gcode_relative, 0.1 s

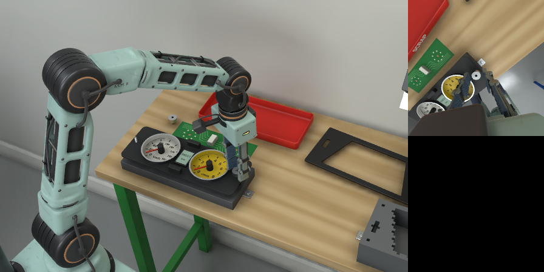R 434 -149 59, 0 0 -100, -37 -93 0, 36. Base. Camera -358 -755 1163, 53 47 -70, 59 -80 -9

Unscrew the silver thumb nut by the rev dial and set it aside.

G91 G1 X0.0 Y0.0 Z0.0 A-0.3 B0.4 C-12.0 S36.2
